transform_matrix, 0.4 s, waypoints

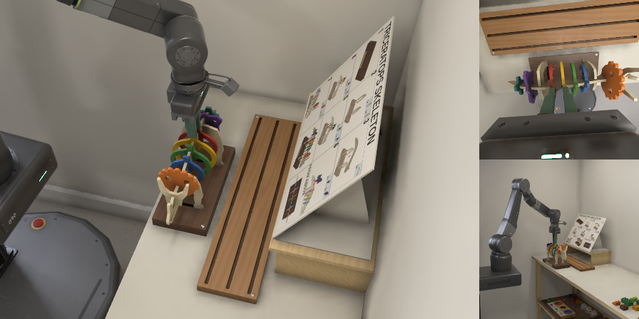R 522 170 185, 1 0 -100, 7 -100 0, 16. Camera 880 -601 1072, -20 62 -76, 95 32 0
matrix: 0.998 0.070 0.005 0.522 0.070 -0.998 0.004 0.170 0.005 -0.003 -1.000 0.185; gripper: 0.016

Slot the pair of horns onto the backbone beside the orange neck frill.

matrix: 0.998 0.070 0.008 0.521 0.070 -0.998 0.004 0.169 0.008 -0.004 -1.000 0.205; gripper: 0.056
